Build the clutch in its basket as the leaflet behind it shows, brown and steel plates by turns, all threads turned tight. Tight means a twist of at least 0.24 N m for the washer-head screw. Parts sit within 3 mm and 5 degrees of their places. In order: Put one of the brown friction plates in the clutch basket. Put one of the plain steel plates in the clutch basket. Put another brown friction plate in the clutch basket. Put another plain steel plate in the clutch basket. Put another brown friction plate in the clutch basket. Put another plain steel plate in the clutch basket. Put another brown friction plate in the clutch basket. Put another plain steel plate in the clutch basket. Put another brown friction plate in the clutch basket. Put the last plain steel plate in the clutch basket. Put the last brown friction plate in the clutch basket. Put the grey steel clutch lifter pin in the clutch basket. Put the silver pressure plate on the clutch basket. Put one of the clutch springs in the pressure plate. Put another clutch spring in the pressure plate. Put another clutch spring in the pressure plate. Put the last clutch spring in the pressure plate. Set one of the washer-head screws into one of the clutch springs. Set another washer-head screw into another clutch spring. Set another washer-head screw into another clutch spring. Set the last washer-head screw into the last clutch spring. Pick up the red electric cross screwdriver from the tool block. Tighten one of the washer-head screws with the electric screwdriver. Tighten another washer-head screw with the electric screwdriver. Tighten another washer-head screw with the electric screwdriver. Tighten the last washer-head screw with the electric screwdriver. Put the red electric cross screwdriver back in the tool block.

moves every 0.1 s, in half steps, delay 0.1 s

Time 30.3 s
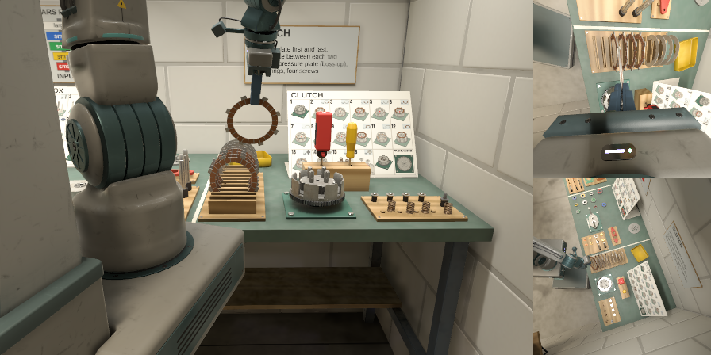C518 R496532469489593535491464593002e451437389

R551528502537490506500
R551534502537490506500
R553540504537492506500
R555542503538492508500
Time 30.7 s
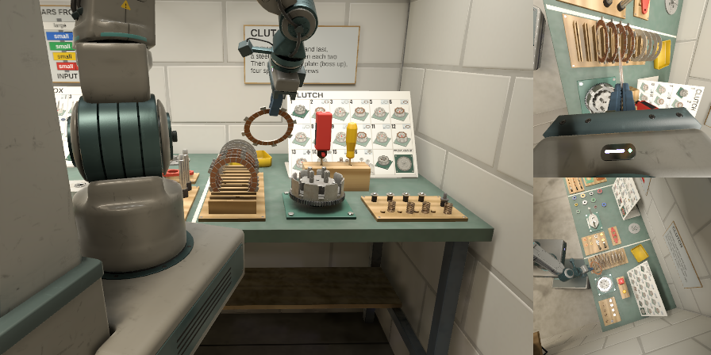C518 R507539469481579558488440579002e456440400

R554544501538492508500
R554546501537492506500
R554546499537492506500
R554544499535492507500e598574576
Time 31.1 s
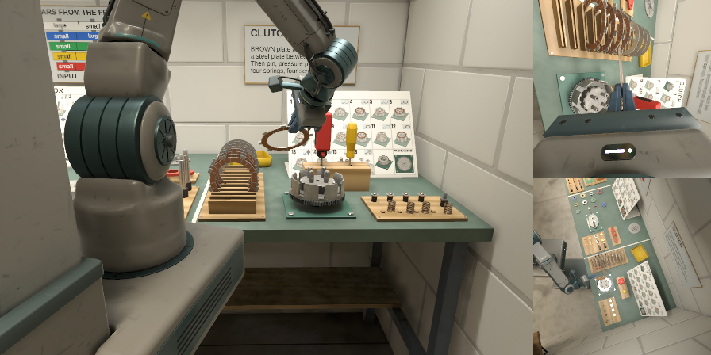C518 R518549470473560575488420559002e472451420

R556544499535492507500e605582562
R553544497536490509500e611586546
R553544496538492508500e612590529
R553546496536492509500e614586505
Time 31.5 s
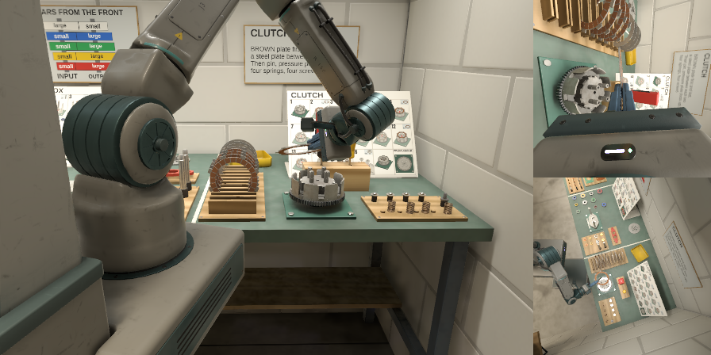C518 R530559469465536586490407535002e495469431

R546550495531492508500e611576481
R538548494526494505500e599564466
R522532496515498502500e558538476
R506510500504500501500
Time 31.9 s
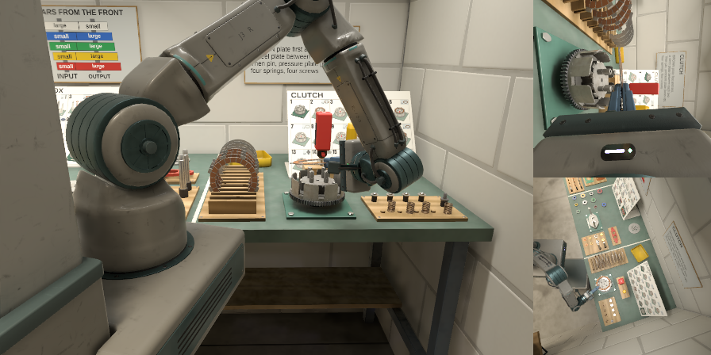C518 R538568468460517590493401516002e515483426

R498500501
hold
R500502500
R498514501e512506490
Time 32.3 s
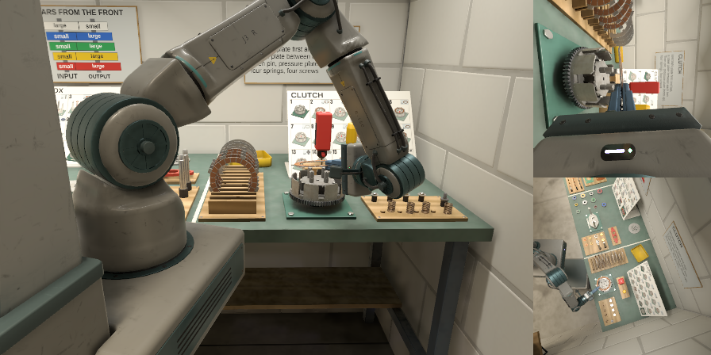C518 R538568468460517590493402516002e515483426

R498530501e522514483
R499536498e522520490
R499534498
R498520501
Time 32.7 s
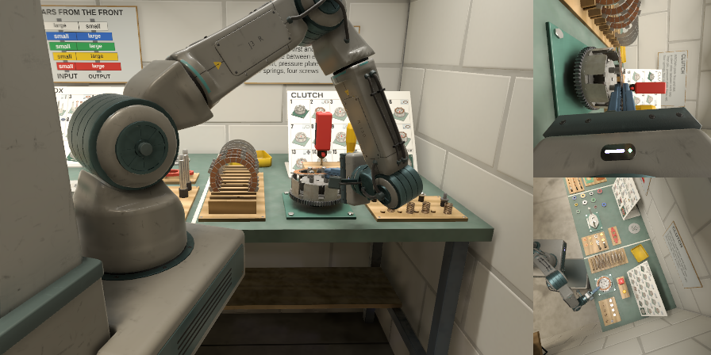C518 R538575468460517590493401515002e519487424

hold
hold
R497500503
R499500502500498500510
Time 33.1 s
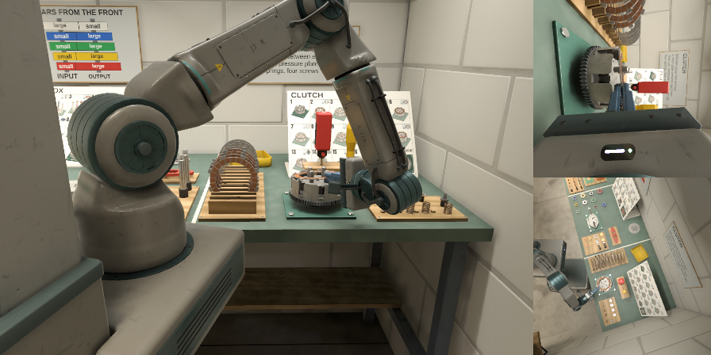C518 R538576468461517590493401516002e520488425

R499500502500500500506
hold
hold
hold
